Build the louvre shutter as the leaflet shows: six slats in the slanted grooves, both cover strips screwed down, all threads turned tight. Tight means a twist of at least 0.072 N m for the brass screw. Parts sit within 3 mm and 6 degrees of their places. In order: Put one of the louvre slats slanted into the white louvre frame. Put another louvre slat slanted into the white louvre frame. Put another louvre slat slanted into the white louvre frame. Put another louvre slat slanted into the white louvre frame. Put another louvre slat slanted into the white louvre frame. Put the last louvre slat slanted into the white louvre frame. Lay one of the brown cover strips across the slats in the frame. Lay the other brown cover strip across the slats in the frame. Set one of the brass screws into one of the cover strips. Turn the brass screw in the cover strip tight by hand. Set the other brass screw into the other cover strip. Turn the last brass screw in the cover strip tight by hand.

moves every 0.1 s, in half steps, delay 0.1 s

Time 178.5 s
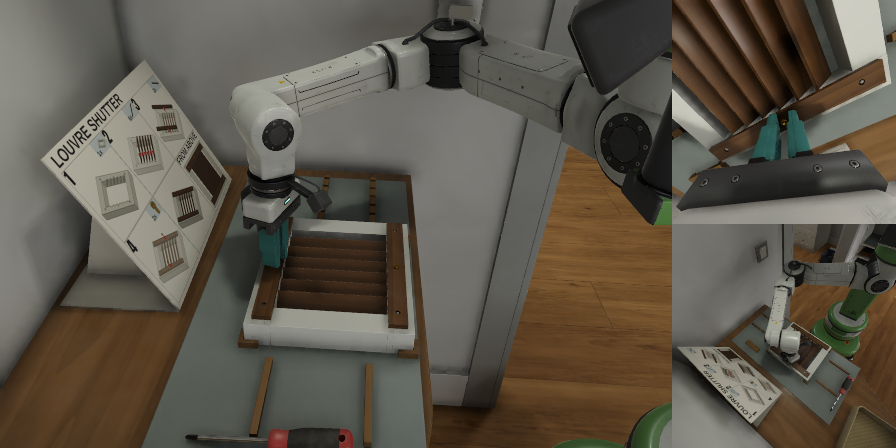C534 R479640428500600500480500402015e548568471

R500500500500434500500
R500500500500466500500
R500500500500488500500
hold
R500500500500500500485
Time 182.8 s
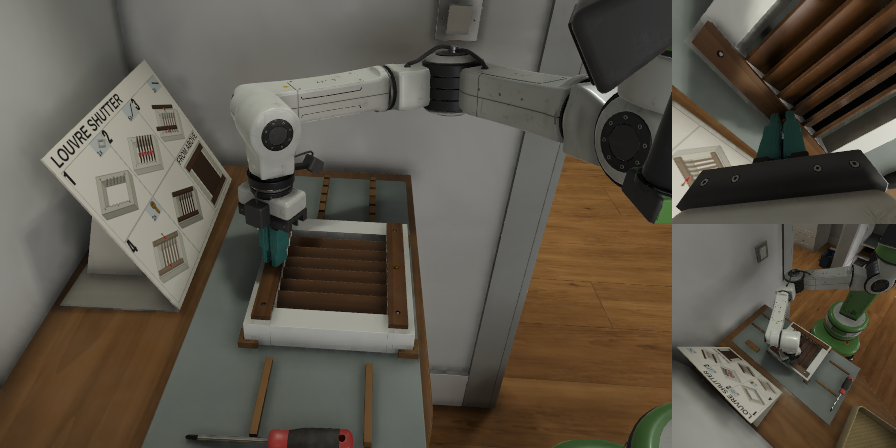C534 R479640428500600500584500445008e550580470

hold
hold
hold
R500500500500500500510
R500500500500500500507
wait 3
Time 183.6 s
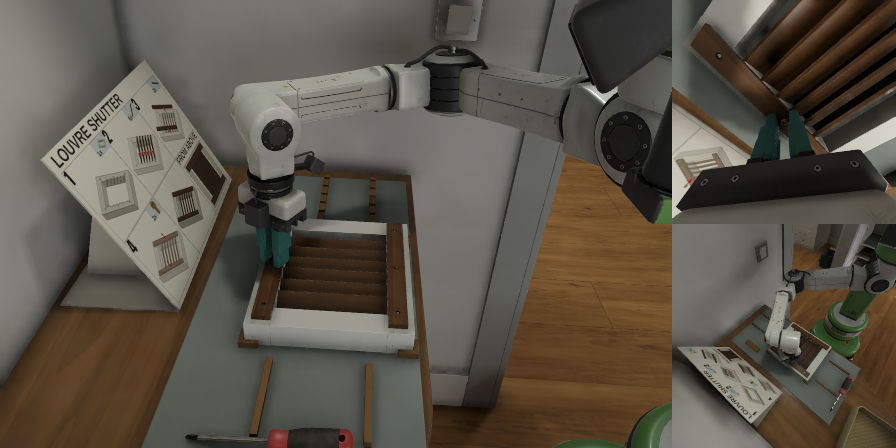C534 R479640428500600500583500445015e550580470

hold
R502500499500488500500
R502500499500468500500
R500500500500440500500
R500500500500410500500
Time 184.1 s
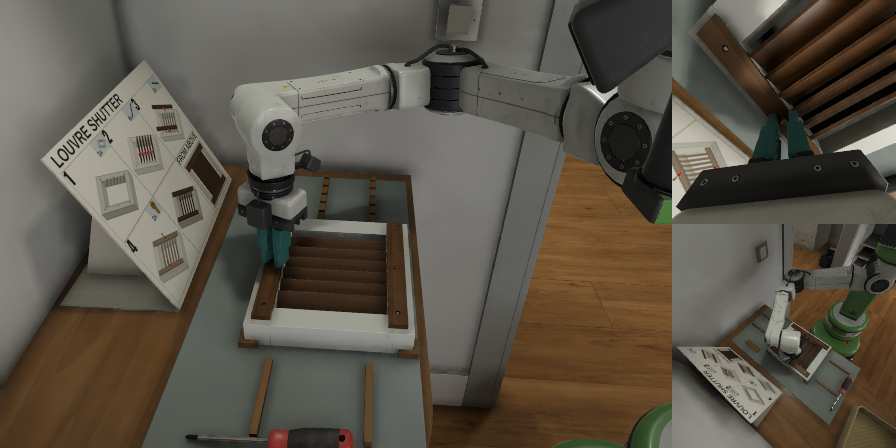C534 R479640428500600500594500465015e550579471

R500500500500392500500e498490501
R500500500500386500500
R500500500500386500500
R500500500500386500500
R501500497500386500500
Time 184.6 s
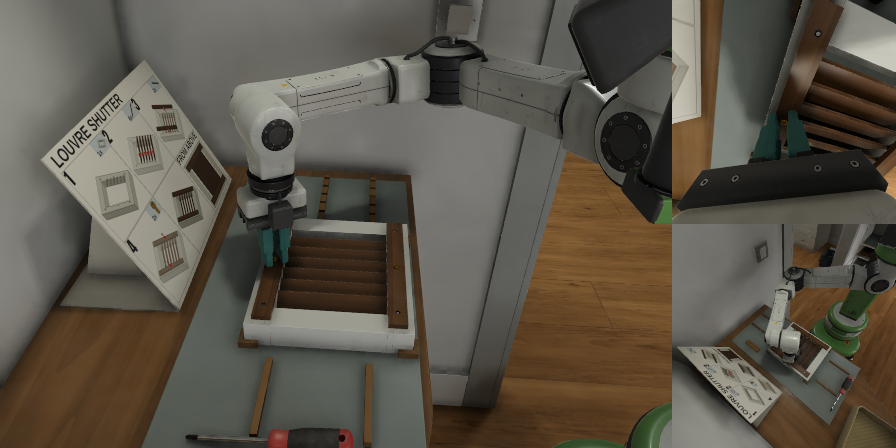C534 R479640428500600500579500561015e549576471

R501500497500386500500e497496499
R500500500500386500500
R500500500500386500500
R501500502500386500500
R500500500500386500500
